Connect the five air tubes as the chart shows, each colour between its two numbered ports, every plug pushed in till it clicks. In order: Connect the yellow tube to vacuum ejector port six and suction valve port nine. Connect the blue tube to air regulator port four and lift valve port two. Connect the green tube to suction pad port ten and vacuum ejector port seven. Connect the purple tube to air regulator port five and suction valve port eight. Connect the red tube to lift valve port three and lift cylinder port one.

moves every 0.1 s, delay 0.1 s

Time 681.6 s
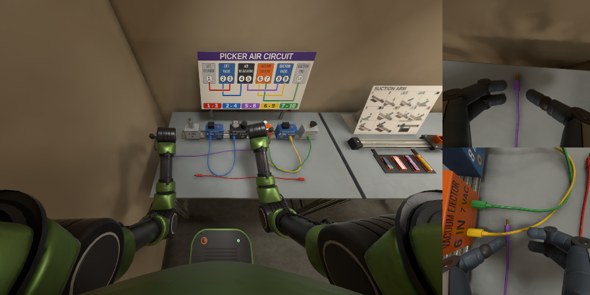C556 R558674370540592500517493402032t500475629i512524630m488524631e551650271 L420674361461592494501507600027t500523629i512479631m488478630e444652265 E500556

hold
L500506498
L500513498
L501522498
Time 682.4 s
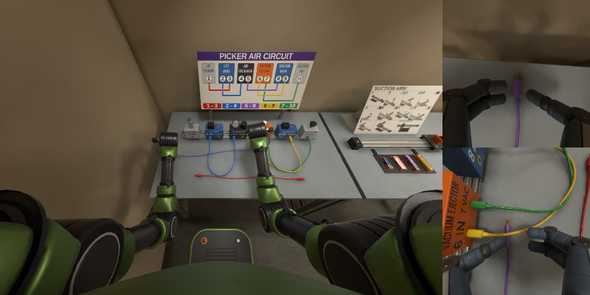C556 R558674370540592500517493402032t500475629i512524630m488524631e550650271 L421683360461592494501507600027t500523629i512479631m488478630e444653262 E500556

L501519499
L500511499
hold
hold
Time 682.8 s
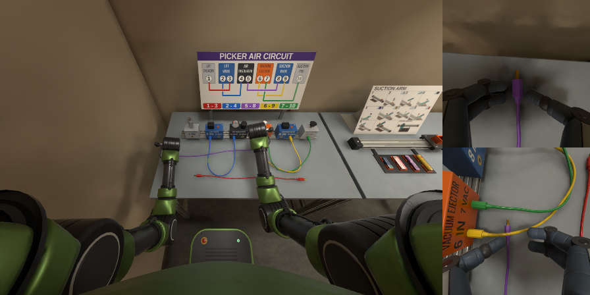C556 R558674370540592500517493402032t500475629i512524630m488524631e551650271 L421691360461592494501507600027t500522629i512479631m488479630e444654260 E500556

L500502499
Lt500500501m500500501
Lt500496501i500504500m500504501
Li500505500
Lt500495501i500505500m500504501
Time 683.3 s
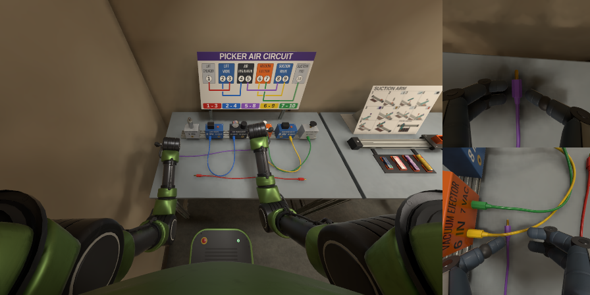C556 R558674370540592500517493402032t500475629i512524630m488524631e550650271 L421691360461592494501507600023t500521629i512480631m488480630e444654261 E500556

Lt500495500i500505500m500504501
Lt500495500i500505500m500504501
Lt500495500i500505500m500504501
Lt500495500i500505500m500504501
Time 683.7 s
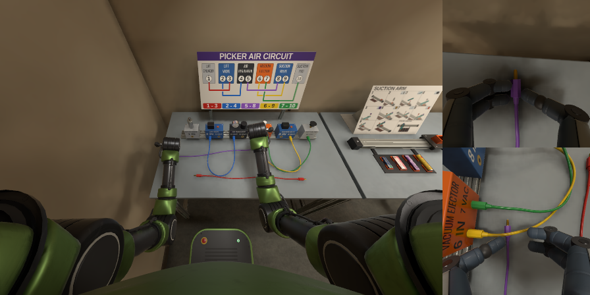C556 R558674370540592501517493402032t500475629i512524630m488524631e550650271 L421691360461592494501507600013t500515629i512486631m488484630e444654261 E500556

Lt500501500i500500499m500504501
Lm500504501
Lt500496498i500504498m500502500
Lt500487492i500510495m500506497
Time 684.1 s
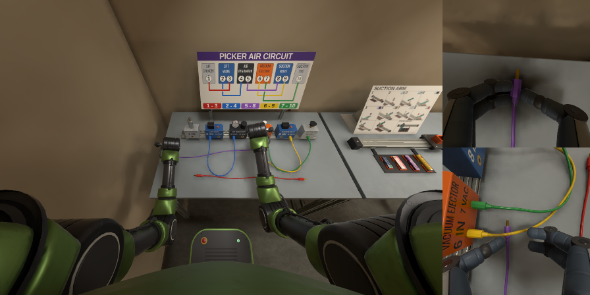C556 R558674370540592501517493402032t500475629i512524630m488524631e550650271 L421691360461592494501507600010t500515629i512486630m488487630e444654261 E500556

Lt500481487i500515492m500510494
Lt500482487i500516491m500513493
hold
Lt500485490
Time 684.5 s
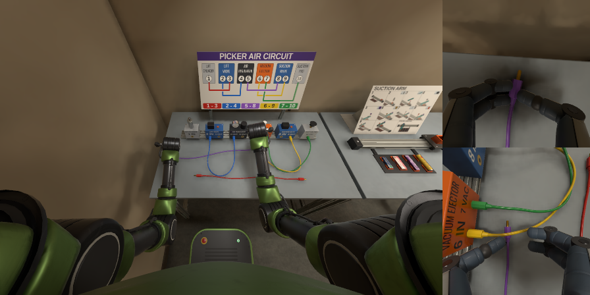C556 R558674370540592500517493402032t500475629i512524630m488524631e550650271 L421691360461592494501507600006t500509626i512487631m488487629e444654261 E500556

hold
hold
hold
hold
hold
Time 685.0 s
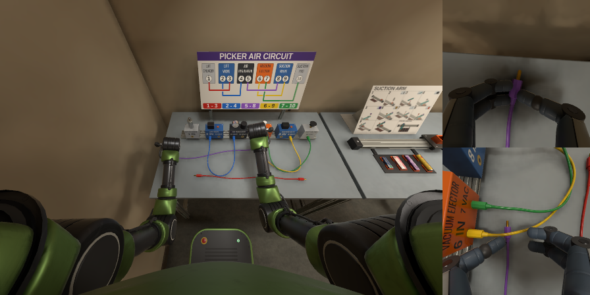C556 R558674370540592500517493402032t500475629i512524630m488524631e550650271 L421691360461592494501507600005t500509626i512487631m488487629e444654261 E500556

hold
hold
hold
hold
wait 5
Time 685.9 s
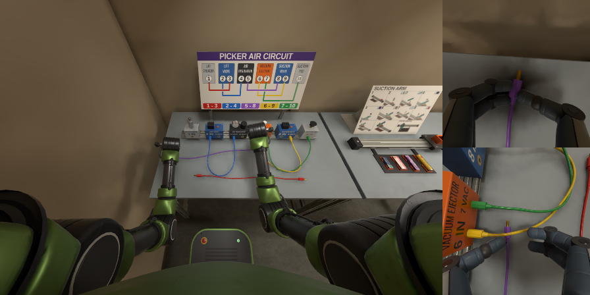C556 R558674370540592500517493402032t500475629i512524630m488524631e550650271 L421691360461592494501507600005t500509626i512487631m488487629e444654261 E500556

R500498499t500503500i500497500m500497500 L500500498
R498497499t500504498i500497499m500497499 L498497498
R491500499500498500500t500502500i500498500m500497500 L491490498
R482504499500496500500t500504498i500497499m500496499 L481482497
R472507499500494500500t500499501i500500501m500500501 L472480496t500488493i500514492m500511494
R468508499500493500500t500499501 L468485495t500490495i500512493m500509495
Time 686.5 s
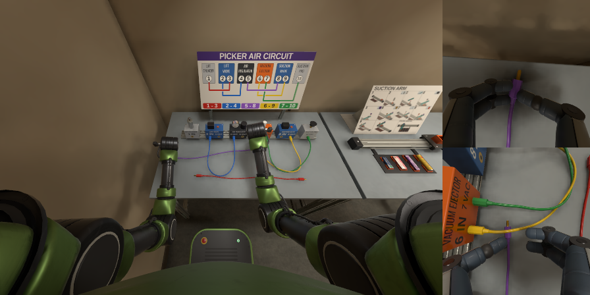C556 R556674370540592501519493402026t500478629i512521630m488521630e550650271 L418688359461592494501507600005t500509626i512487631m488487630e443653261 E500556

R475506499m500501500 L475492496
R487503499 Lt500490494
hold
hold
